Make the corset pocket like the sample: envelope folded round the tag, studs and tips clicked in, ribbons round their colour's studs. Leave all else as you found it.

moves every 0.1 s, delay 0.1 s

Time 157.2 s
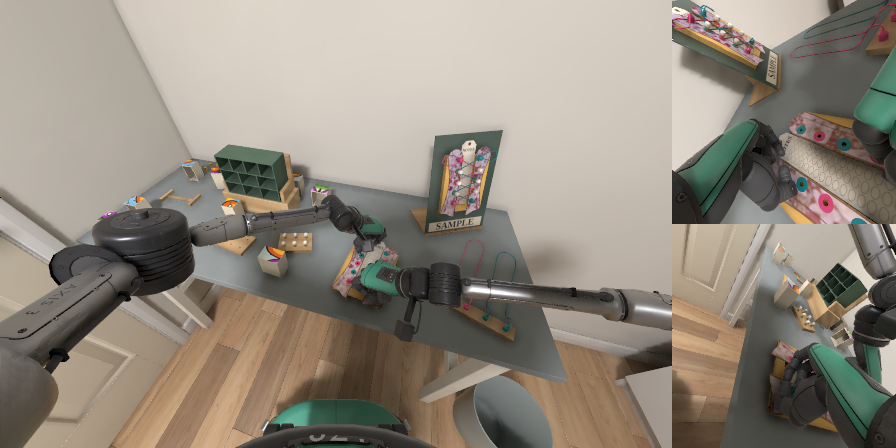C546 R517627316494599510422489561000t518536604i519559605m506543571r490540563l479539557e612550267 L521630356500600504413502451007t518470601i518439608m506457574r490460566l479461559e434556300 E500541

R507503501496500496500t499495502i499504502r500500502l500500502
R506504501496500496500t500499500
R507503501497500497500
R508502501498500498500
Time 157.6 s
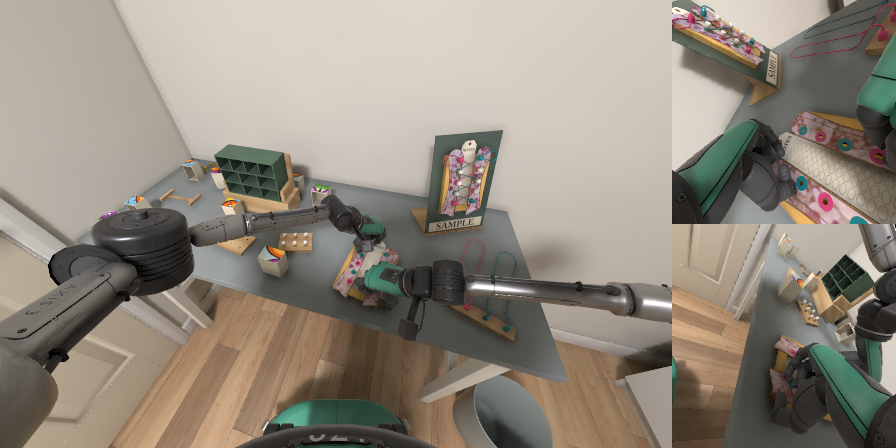C546 R520627315499600505421496562013t517527606i517566608m506543574r490540565l479539559e612547268 L521630356501600504413502451006t518469601i518439608m506457574r490460566l479461559e434556300 E500541

R509503500t500501500i500498499
R508503499500500501500t500504499i501496498m500500499r500501499l500500498
R507504499503500505500t500507498i501494498m500500497r500500497l501500497
R505504500506500509500t500500501i500502501m500500501r500500501l500500501
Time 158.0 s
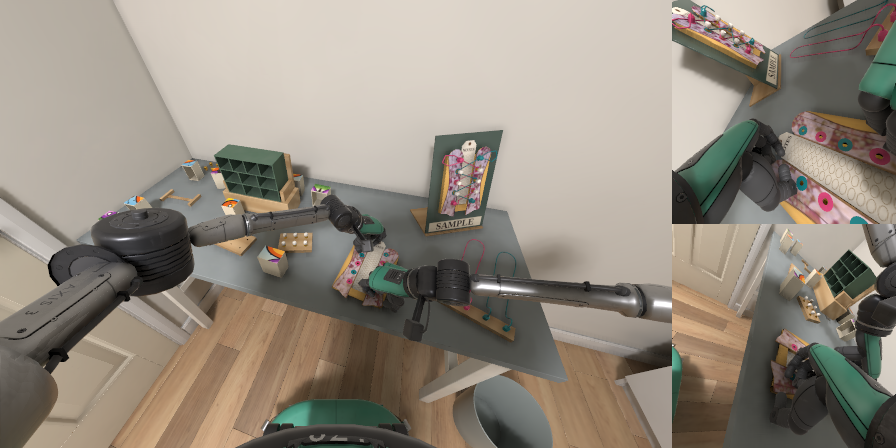C546 R523627314499600505421496562010t517529606i518564606m506543573r490540565l478539558e614547264 L521630356501600504413502451006t518469601i518439608m506457574r490460566l479461559e433556299 E500541

R503503501505500507500t500498501i499504502l500500502
R500502503i499505502
R498502505i499504502
R497502505
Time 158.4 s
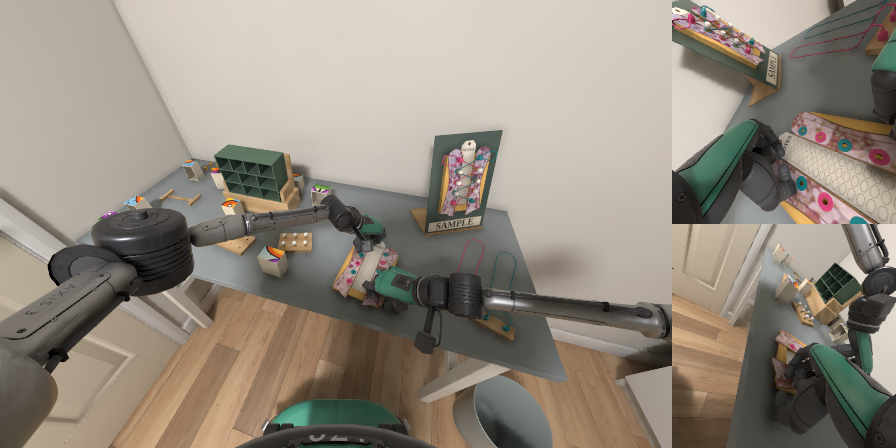C546 R523628314491599512422486561011t517528606i518565607m506543574r490540566l478539560e615548261 L521630356500600504413502451006t518469601i518439608m506457574r490460566l479461559e433556300 E500541

R498502504i499503502
R498503504
Ri499502502
hold
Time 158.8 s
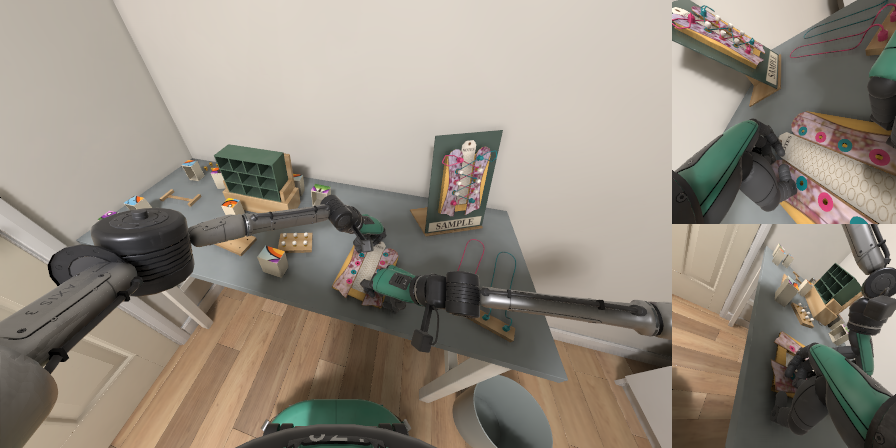C546 R522627315491599512422486561012t517528606i517566607m506543574r490540566l478539560e615548262 L521630356500600504413502451006t518469601i518439608m506457574r490460566l479461559e433556300 E500541

hold
R500502503
R500502504500500501500
R499502504 Lt502502503
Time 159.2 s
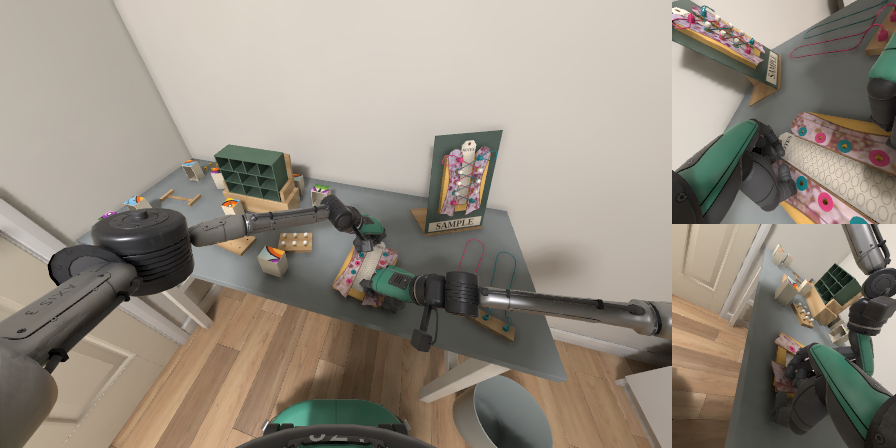C546 R522627315491599512422486561012t517528607i517566608m506543574r490540566l478539560e615548262 L521630356501600504413502451006t518469601i518439608m506457574r490460566l479461559e433556300 E500541

hold
R499503504
R499503504
hold
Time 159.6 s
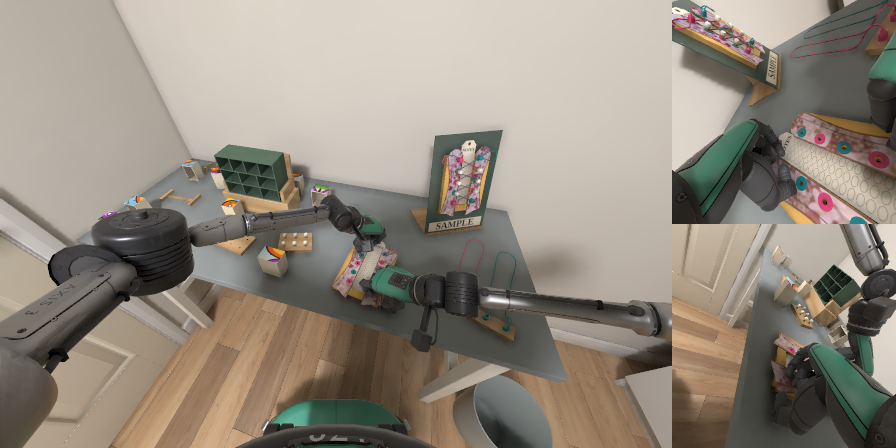C546 R522627315490599512422485561012t517528607i517566608m506543574r490540566l478539560e615549262 L521630356500600504413502451006t518469601i518439608m506457574r490460566l479461559e433556300 E500541

Lt502501503
hold
hold
hold
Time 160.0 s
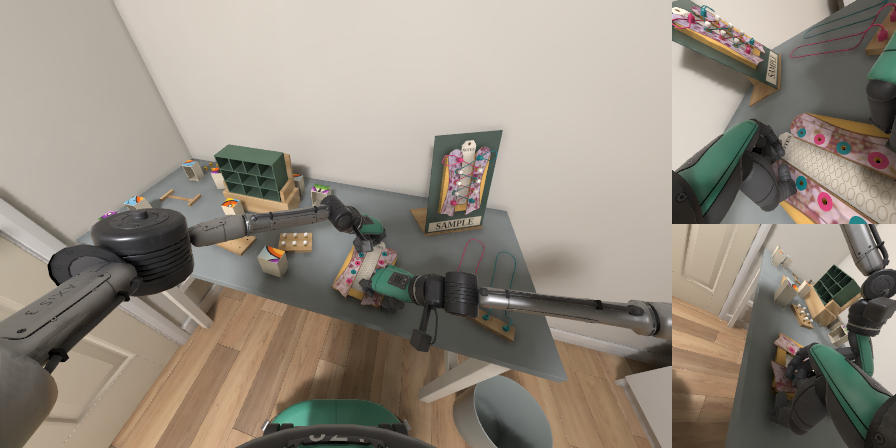C546 R522627315490599512422485561012t517528607i517566608m506543574r490540566l478539560e615549262 L521630356501600504413502451006t518468601i518439608m506457574r490460566l479461559e433556300 E500541

hold
R500503504498500499500i500496501
R500503504497500497500t501510496i502491496m500500498r500500499l501500499
R500503504495500494500t502519491i503483491m500500497r500500497l501500497
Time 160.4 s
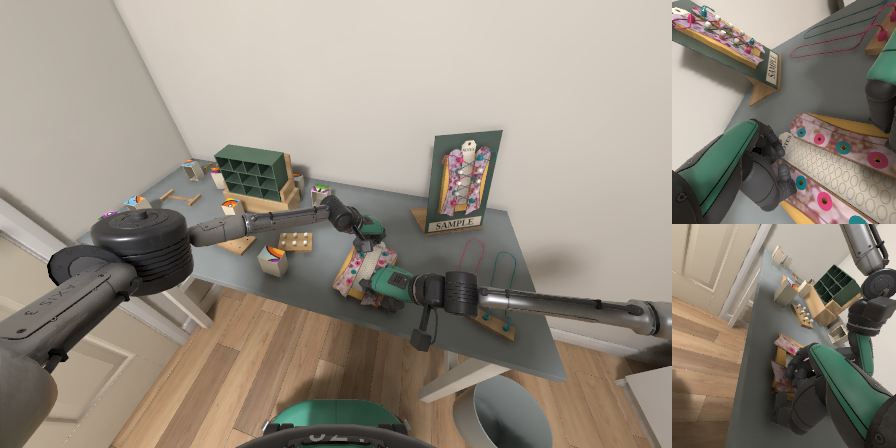C546 R521627315491599511422486561012t517527607i517565608m506543574r490540566l478539560e614548263 L521630356501600504413503451005t518468601i518439608m506457574r490460566l479461559e433556300 E500541

R499502505494500492500t503525487i504481488m500500497
R497499507493500491500t502518491i502490495m500500497r500500497l501500497
R497499506492500491500t499492505i498509507m500500502r500500502l500500502
R497500506495500494500i498509506r500500502
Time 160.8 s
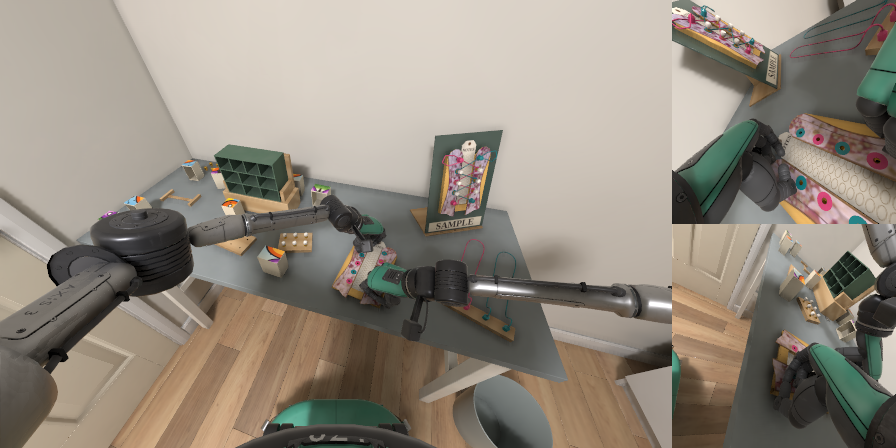C546 R521627315503600502421501562000t518541602i520553602m507543570r490540563l479539556e611547270 L521630356501600504413503451005t518468601i518439608m506457574r490460566l479461559e433556300 E500541

R498501505
Rm500500502r500500501
R501502503i499503502
R499502504500500501500i499503502
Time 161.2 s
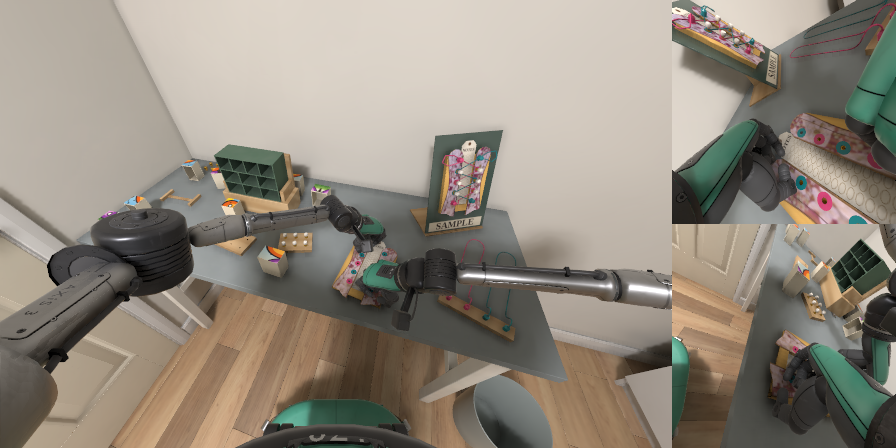C546 R520627316506600500421505562004t517533606i518560607m507543574r490540565l479539559e610547272 L521630356501600504413503451005t518468601i518439608m506457574r490460566l479461559e433556300 E500541

R496502505500501502500i499503502
R495503505502501504500
R495503504504500506500i499503501
R497503502504499505500
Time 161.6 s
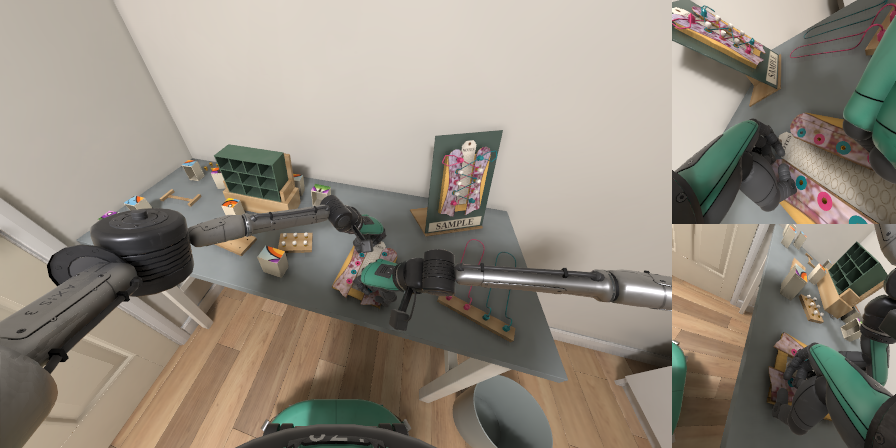C546 R518627316502600502422500562005t517532606i518562608m507543575r490540566l479539559e610548271 L521630356501600504413503451005t518468601i518439608m506457574r490460566l479461559e433556300 E500541

R499503502
R500503503500500501500
hold
Rt500498501i499502501
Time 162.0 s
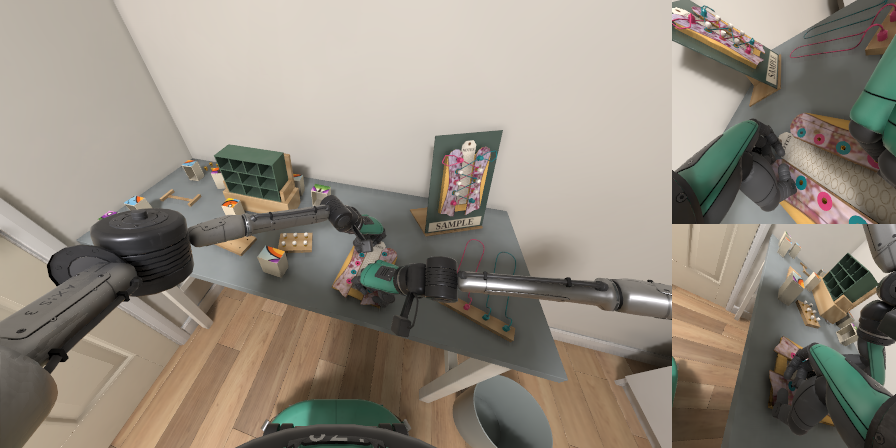C546 R517627317499600505421496562006t517532606i518563608m507543575r490540566l479539559e610549270 L521630356501600504413503451005t518468601i518439608m506457574r490460566l479461559e433556300 E500541

R498503504500500501500t500491502i499509501
R495503505501500503500t499484500i498516500 Lt503501503
R492503506502500504500t497478502i497519501
R492503507503500504500t498480503i499510503
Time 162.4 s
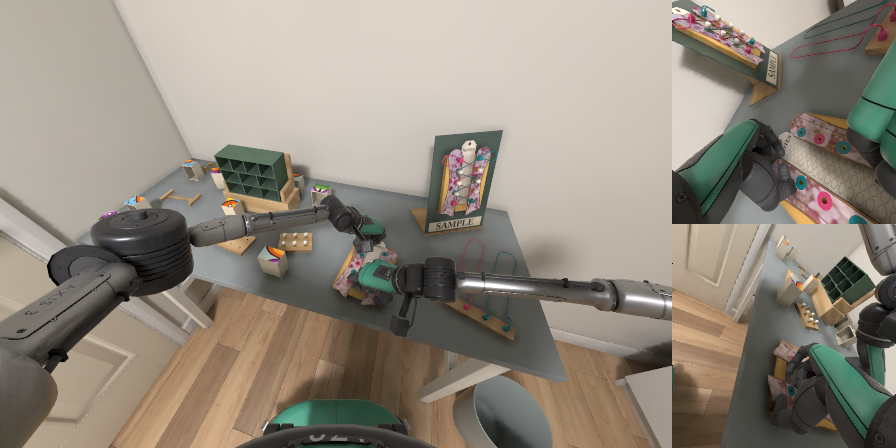C546 R515627318495600508422492561027t514519606i516579609m507543575r490540566l479539559e610550270 L521630356501600504413503451005t518467601i518439608m506457574r490460566l479461559e433556300 E500541

R494503507502500503500t500486503
R497506506t501491502i500499502
R498507506t503495502 Lt502502504
R498508505
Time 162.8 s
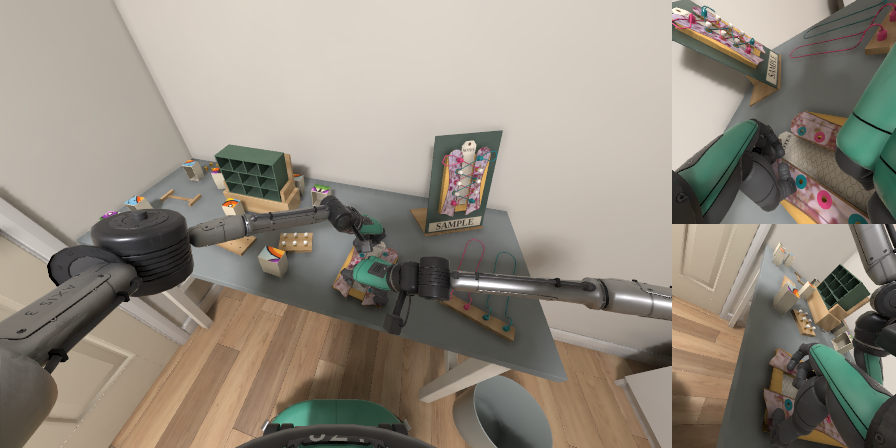C546 R512625320494599510422489561040t513507609i515582612m507543575r490540566l479539559e608551272 L521630356501600504413503451004t518467601i518439608m506457574r490460566l479461559e433556300 E500541

R498508505t504500503
R497508506499500501500t504501503
R497508507499500500500t504502503
R496509507498500499500t504503503
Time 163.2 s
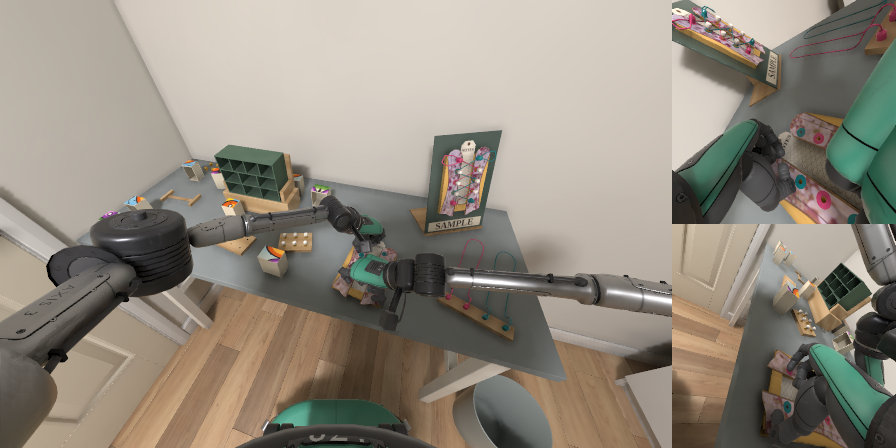C546 R511625321495600509421491561039t514508610i515582612m507543575r490540566l479539559e607551274 L520630356501600504413503451004t518467601i518439608m506457574r490460566l479461559e433557300 E500541

R497509507498500499500t504503503
R497509506498500499500t504503502
R498509506497501498500t503502502
R499510505497501498500
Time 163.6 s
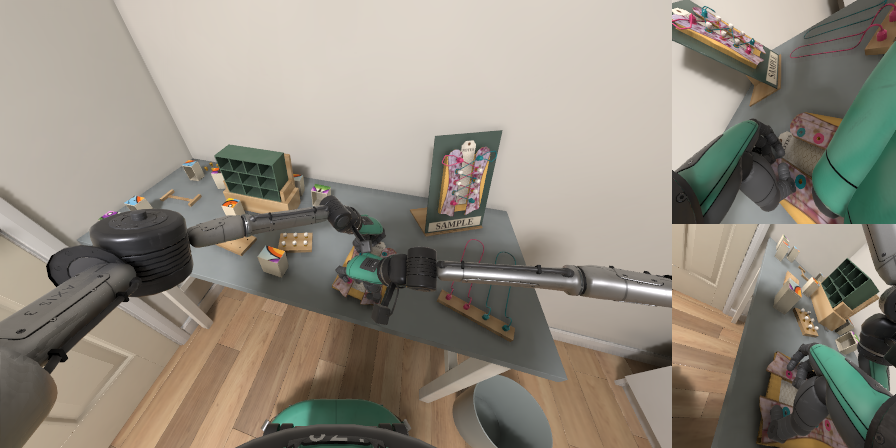C546 R509625321500600505421496562036t516511611i515582612m507543575r490540566l479539559e604551277 L520630356501600504413503451004t518467601i518439608m506457574r490460566l479461559e433556300 E500541

R500509505498500498500t502502502
R501510504498500499500
hold
Rt501503501
